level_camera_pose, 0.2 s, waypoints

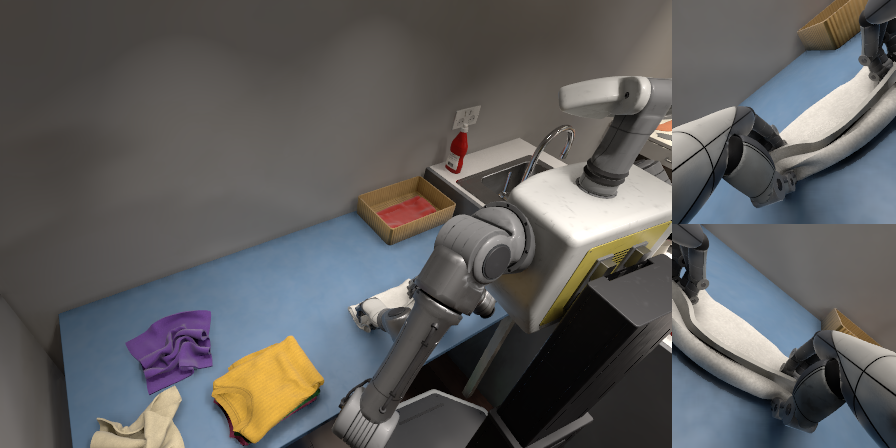R 332 1062 847, -9 99 13, -56 -16 81, 18, tips 17 37 132, 24 70 134, 6 73 134, -11 73 131. L 171 1062 751, -7 99 15, 46 16 -87, 14, tips 17 -39 131, 24 -68 134, 6 -72 134, -11 -71 132. Base. Camera 1081, 4 66 75, 100 -5 0
R583765462491599513444484581018t500500500i500500500m500500500r500500500 L543765438493599515546516413014t500500500i500500500m500500500r500500500 B500500500

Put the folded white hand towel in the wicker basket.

R583766462491599512444485581031t498491503i501504502m500501502r500499500 L542766438493599514546516412023t498510503i501496502m500498502r500499500
